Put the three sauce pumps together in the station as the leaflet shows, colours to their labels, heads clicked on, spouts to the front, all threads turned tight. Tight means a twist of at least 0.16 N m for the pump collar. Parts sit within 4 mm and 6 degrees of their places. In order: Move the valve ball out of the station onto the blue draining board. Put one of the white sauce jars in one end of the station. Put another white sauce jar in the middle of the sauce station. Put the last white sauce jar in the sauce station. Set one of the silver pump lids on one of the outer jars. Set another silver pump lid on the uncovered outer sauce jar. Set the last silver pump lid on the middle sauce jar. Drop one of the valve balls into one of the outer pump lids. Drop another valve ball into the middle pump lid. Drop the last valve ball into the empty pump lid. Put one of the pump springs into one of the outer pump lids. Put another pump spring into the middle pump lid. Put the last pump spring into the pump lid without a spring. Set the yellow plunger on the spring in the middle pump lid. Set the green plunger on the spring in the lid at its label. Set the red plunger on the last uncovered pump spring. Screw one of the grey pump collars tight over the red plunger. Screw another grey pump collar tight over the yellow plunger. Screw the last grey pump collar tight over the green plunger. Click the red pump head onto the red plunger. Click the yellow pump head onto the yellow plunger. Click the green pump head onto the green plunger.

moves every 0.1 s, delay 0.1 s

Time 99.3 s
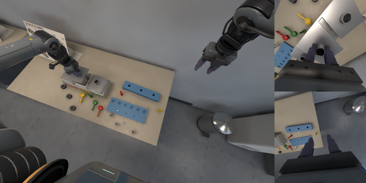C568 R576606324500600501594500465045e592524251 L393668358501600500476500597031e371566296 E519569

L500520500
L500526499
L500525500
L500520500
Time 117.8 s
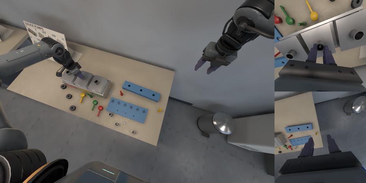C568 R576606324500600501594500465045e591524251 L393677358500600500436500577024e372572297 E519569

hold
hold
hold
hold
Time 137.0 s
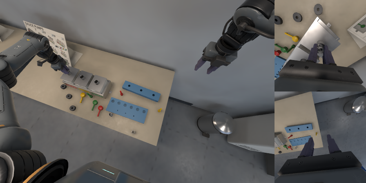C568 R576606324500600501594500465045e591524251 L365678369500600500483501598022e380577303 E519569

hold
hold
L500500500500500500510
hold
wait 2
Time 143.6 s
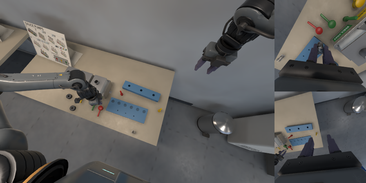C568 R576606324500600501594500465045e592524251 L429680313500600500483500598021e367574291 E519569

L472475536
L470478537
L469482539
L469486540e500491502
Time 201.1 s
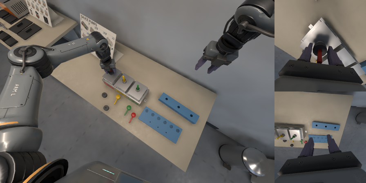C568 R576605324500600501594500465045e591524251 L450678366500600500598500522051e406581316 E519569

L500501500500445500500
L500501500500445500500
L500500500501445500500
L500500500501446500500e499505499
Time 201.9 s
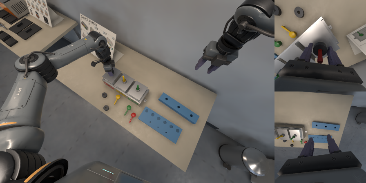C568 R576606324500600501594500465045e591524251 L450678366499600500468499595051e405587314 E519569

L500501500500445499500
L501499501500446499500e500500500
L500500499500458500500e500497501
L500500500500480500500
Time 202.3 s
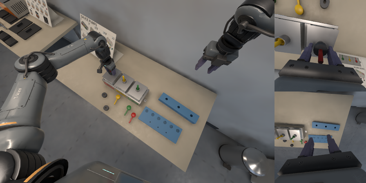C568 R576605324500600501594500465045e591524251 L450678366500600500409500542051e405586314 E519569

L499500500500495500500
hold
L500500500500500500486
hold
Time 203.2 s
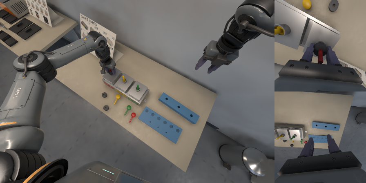C568 R576605324500600501594500465045e591523251 L450678366500600500406500533043e405586314 E519569

L500500500500533500490
L500500500500548500500
L500500500500552500500
L500500500500552501500e503489503
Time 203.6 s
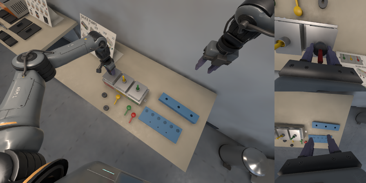C568 R576605324500600501594500465045e591523251 L450678366500600500435500576043e405583315 E519569

L500500500500552500500
L500500501500552500500
L500500501500552501500
L501500501500552500500
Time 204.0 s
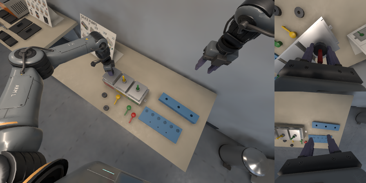C568 R576605324500600501594500465045e591524251 L450678366500600500509500600043e406579316 E519569

L501500501500552500500e503490502
L500500501500552500500
L500500501500552500500
L500500501500552500500
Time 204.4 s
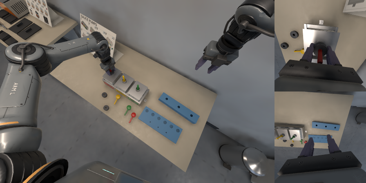C568 R576605324500600501594500465045e591523251 L450678366500600500578500563043e407575317 E519569

L500500501500552500500e505488502
L501500501500552500500
L501500501500552501500
L501500501500552500500
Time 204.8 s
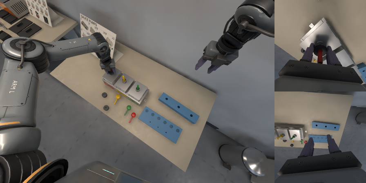C568 R576605324500600501594500465045e591524251 L450678366500600500599500489043e409571318 E519569

L500500501500552500500
L500500501501552500500e501497501
Re500500500 L501500501500552500500e500501500
L501500501500552500500e500502500
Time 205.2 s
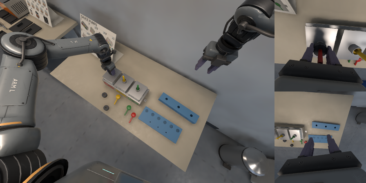C568 R576607324500600501594500465045e591525251 L450680366500600500561500421043e410570318 E519569

L501500501500552500500
L501500501500552500500e501500501
L501500501500552500500
L501500501500552500500
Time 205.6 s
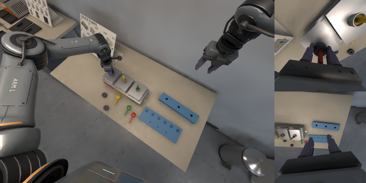C568 R576605324500600501594500465045e591523251 L450678366500600500487500401043e411568318 E519569

L501500501500552500500
L501500501500540500500
L501500500500519500500
hold
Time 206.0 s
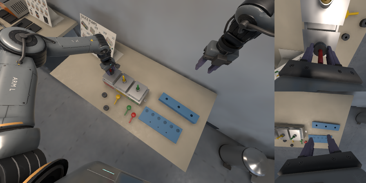C568 R576605324500600501594500465045e591523251 L450678366499600500429500429043e413565318 E519569

hold
L500500501500500500510
L500500501500500500508
hold
hold
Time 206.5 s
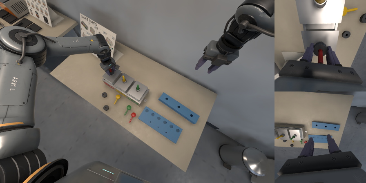C568 R576605324500600501594500465045e591523251 L450678366500600500428500430052e413565318 E519569

L500500499500496500500
L500500499500477500500
L500501500500456500500
L500501500500447500500
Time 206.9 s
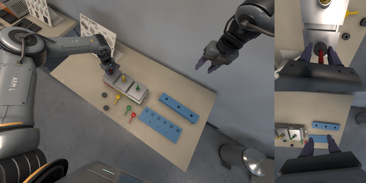C568 R576605324500600501594500465045e591523251 L450678366500600500447500415051e411567318 E519569

L499500500500445500500
L500500500500445500500
L500500500501446500500
L500500500501446500500
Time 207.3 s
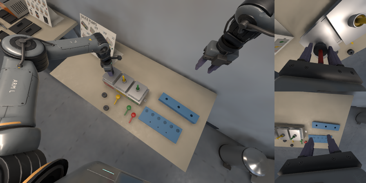C568 R576605324500600501594500465045e591523251 L450678366500600500528500404051e409573317 E519569

L500500500500445500500
L500500500500445500500
L500500500500445500500
L500500500500446500500e498508498
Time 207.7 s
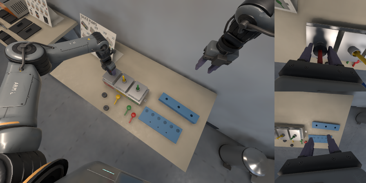C568 R576605324500600501594500465045e591523251 L450678366499600500590501456051e407578316 E519569

L500500500500446500500
L500501500500445500500
L500501500501445500500
L500500499500445500500
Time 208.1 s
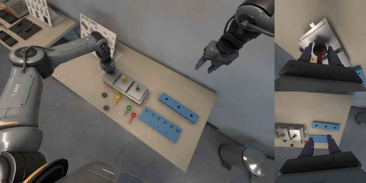C568 R576605324500600501594500465045e591523251 L450678366500600500593500538051e406582315 E519569

L500500500500446500500e499505498
L500500500500446500500
L501500500500445500500
L500500500500445500500
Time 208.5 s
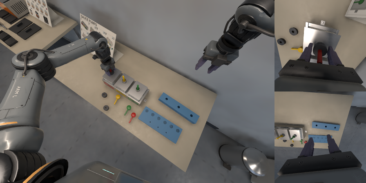C568 R576605324500600501594500465045e591523251 L450678366500600500534500594051e405585315 E519569

L500500500500446500500
L500500500500446500500e501501500
L501500500501446500500e500497501
L501500500501445500500e500497501
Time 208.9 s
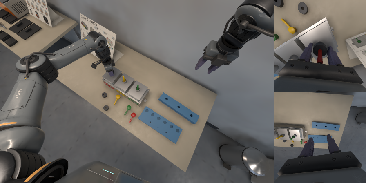C568 R576605324500600501594500465045e591524251 L450679366500600500453500589051e405587314 E519569

L499500500500449500500
L500500500500468500500
hold
L500500500
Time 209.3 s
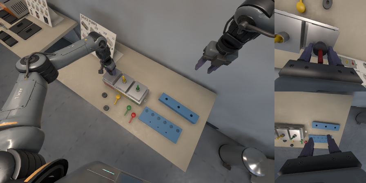C568 R576606324500600501594500465045e591524251 L450679366499600500412499547051e406588314 E519569

L500500500500500500486
hold
L500500500
hold
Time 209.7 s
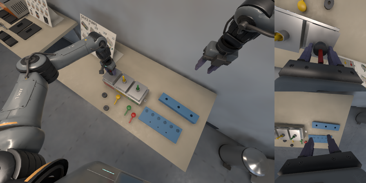C568 R576606324500600501594500465045e591524251 L450679366499600500412499547042e405588314 E519569

hold
hold
L500500500500504500492
L500500500500522500500
L500500500500541500500
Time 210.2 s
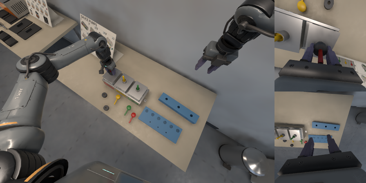C568 R576606324500600501594500465045e591524251 L450679366499600500415499553042e405587314 E519569

L500500500500549500500
L500500500499550500500e501489502
L500500500499551500500
L500500500500551500500
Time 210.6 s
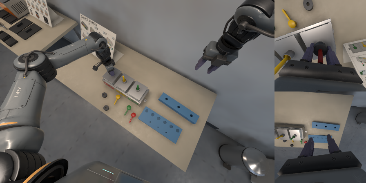C568 R576606324500600501594500465045e591524251 L450679366499600500473500596042e406583315 E519569

L500500501500551500500
L500500501500551500500
L500500501500550500500
L500500501500550500500e504490504
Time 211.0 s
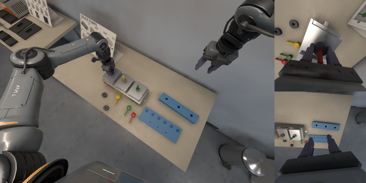C568 R576605324500600501594500465045e591524251 L450679366500600500548500588042e406580316 E519569

L500500501500551500500
L500500501500551500500
L500500501500551501500
L500500502500551501500
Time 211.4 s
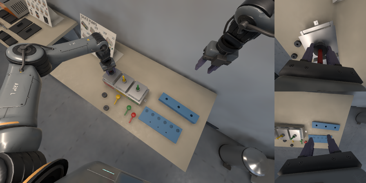C568 R576605324500600501594500465045e591524251 L450679366500600500596500529042e407576317 E519569

L501500502500551500500e506487502
L501500501500550500500
L501500501500551500500
L501500501500551500500
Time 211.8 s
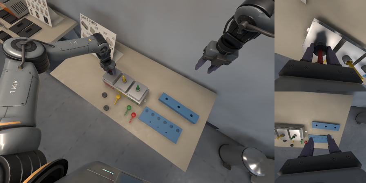C568 R576605324500600501594500465045e591524251 L450679366500600500589500454042e409571318 E519569

L501500501500551501500e505495500
L501500501500551500500
L501500501500551500500e501501501
L501500501500550501500e501504500
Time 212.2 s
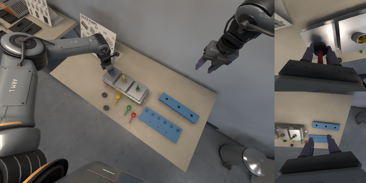C568 R575605324500600501594500465045e591523251 L450679366500600500530500405042e410569318 E519569

L501500501500550500500
L501500501500551500500
L501500501500551500500
L501500501500547500500
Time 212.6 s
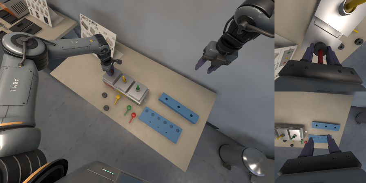C568 R575606324500600501594500465045e591524251 L450679366500600500455500411042e412567318 E519569

L501500500500529500500
L501500500500510500500
L500500500500502500500
hold
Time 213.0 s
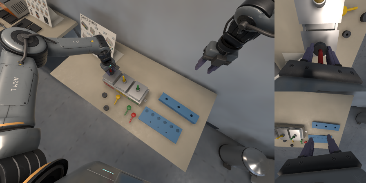C568 R576606324500600501594500465045e591524251 L450679366500600500427500432042e413566318 E519569

hold
L501499501500500500510
L501499501500500500509
hold
hold
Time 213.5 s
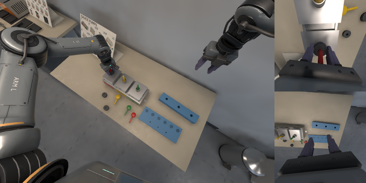C568 R576606324500600501594500465045e591524251 L450679366500600500426500432049e413566318 E519569

L500500500
hold
L499501499500496500500
L499500500500476500500
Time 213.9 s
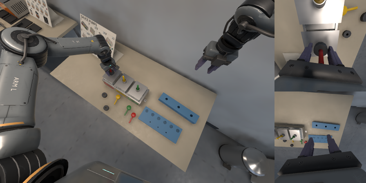C568 R576606324500600501594500465045e591524251 L450679366500600500428500431051e413566318 E519569

L500500500500456500500
L500500500500447500500
L500500500500446500500
L500500500500446500500
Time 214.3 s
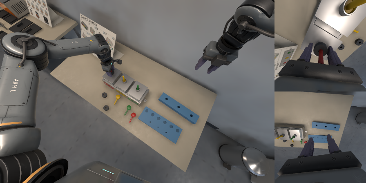C568 R576606324500600501594500465045e591524251 L450679366500600500494500400051e410571318 E519569

L500500500500445500500
L500500500500445500500
L500500500500445500500
L500500500500446500500
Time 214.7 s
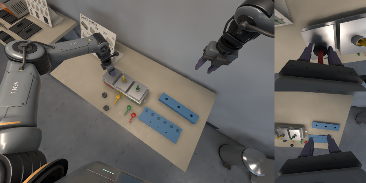C568 R576606324500600501594500465045e591524251 L450679366500600500570500429051e408576317 E519569

L500500500500446500500
L500501500500445501500
L500501499500445501500
L500500499501446500500e496506498
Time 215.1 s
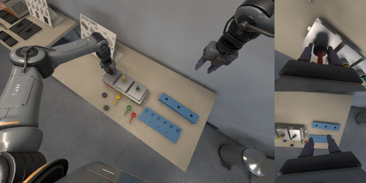C568 R576606324500600501594500465045e591524251 L450679366499600500600501504051e407581316 E519569

L499500500501446500500
L500500501500445500500
L501500500500445499500
L501500500500446500500
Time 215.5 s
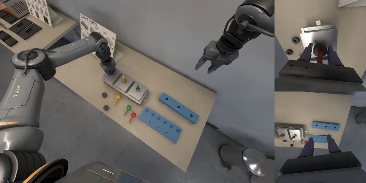C568 R576605324500600501594500465045e591524251 L450679366500600500564500577051e405584315 E519569

L500500500500446500500
L501500500500445500500
L499500500500445500500e499504498
L500500499500446500500e500498500
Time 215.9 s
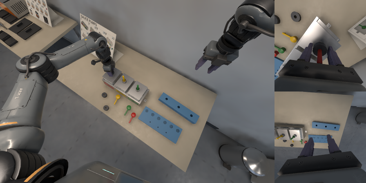C568 R576605324500600501594500465045e591524251 L450679366500600500485500599051e406588314 E519569

L500500500500449500500
L501500500500468500500
L500500500500489500500
L500500500
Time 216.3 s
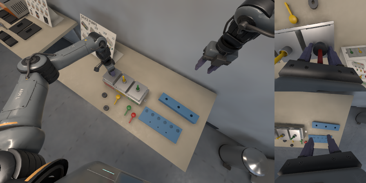C568 R576606324500600501594500465045e591524251 L450679366499600500440500580051e406588314 E519569

L500500500500500500486
L500500500
hold
hold
hold
